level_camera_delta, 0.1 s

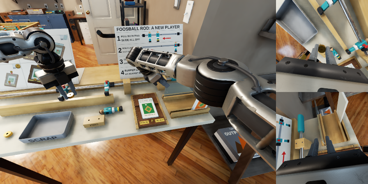R 136 339 438, 70 71 12, 16 1 -99, 24. L -281 314 333, 0 100 1, 68 0 73, 24. Base. Head 8 42. Camera 461, 0 67 74, 100 0 0

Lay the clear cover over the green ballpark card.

R510512502500500500500 L500500500500500500489 B500500500
